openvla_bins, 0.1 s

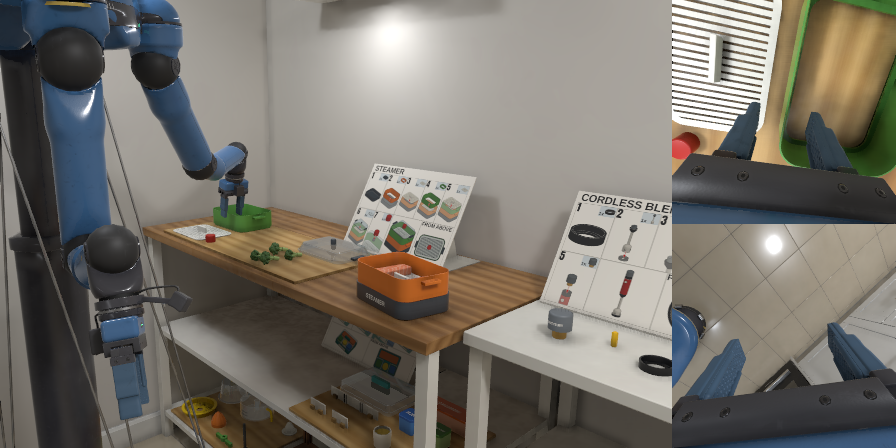R -289 257 873, 17 98 -8, 21 -12 -97, 94. L -376 -43 2187, -14 92 37, 75 -15 65, 53. Base. Camera 530, 0 -97 -22

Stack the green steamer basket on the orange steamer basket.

128 128 128 128 128 128 255 128 138 130 128 128 128 76 128 128 128
